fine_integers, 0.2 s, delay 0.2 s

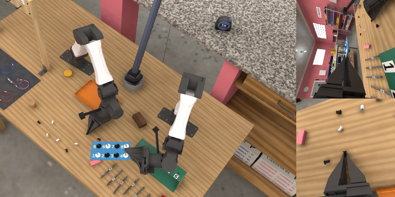R 348 -8 14, 49 -7 -87, -17 -99 -1, 7. L 380 216 154, 50 -85 -15, -8 12 -99, 3. Camera 929 503 1534, -49 -22 -84, -54 84 10
34820,-793,1399,29993,-2595,7907,737,38007,21617,15380,-5758,20765,-17944,277

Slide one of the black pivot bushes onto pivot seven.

34911,-396,4573,30288,-3730,7781,616,37992,21610,15355,-5768,20769,-17947,0
